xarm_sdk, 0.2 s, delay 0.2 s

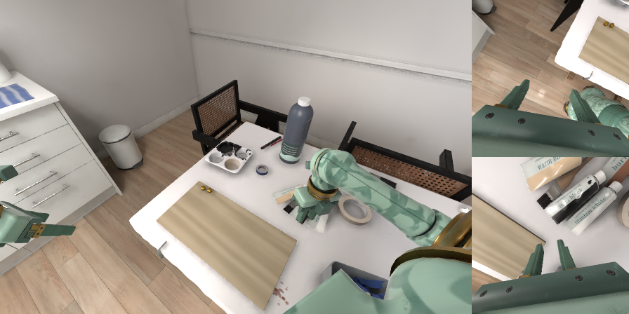R 297 -361 842, -2 6 -100, -24 -97 -5, 28. L 538 234 939, 28 -31 -91, -76 -65 -1, 80. Base. Head -29 44. Camera 143 -40 1365, 63 -35 -69, -48 -88 0
right.set_servo_cartesian([296.7, -360.7, 842.4, -176.9, 1.9, -14.0])
right.set_gripper_position(216)
left.set_servo_cartesian([538.4, 233.6, 938.7, -179.5, -24.6, -49.4])
left.set_gripper_position(617)
base.move(0.0, 0.0, 0.0)
head.move(-28.6, 43.8)

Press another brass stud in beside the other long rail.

right.set_servo_cartesian([396.1, -296.6, 842.7, -176.6, 0.2, 1.4])
left.set_servo_cartesian([538.2, 233.7, 938.7, -179.6, -24.6, -49.3])
base.move(0.1, -0.1, 0.0)
